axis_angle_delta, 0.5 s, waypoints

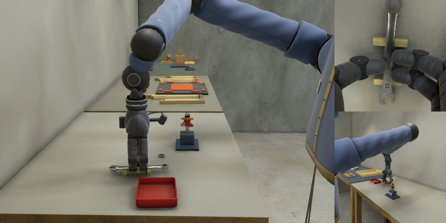R 695 193 18, 0 -1 -100, -24 97 -1, 6, tips 0 -17 159, 15 12 160, -15 12 160. Base. Camera 447 1229 440, 15 -96 -23, -99 -15 -1

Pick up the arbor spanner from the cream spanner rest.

position: 0.1 0.0 0.8; gripper: 3.1; thumb: 0.0 -1.1 0.0; index: 0.0 1.4 0.0; middle: 0.0 1.4 0.0
base: 0.0 0.0 0.0
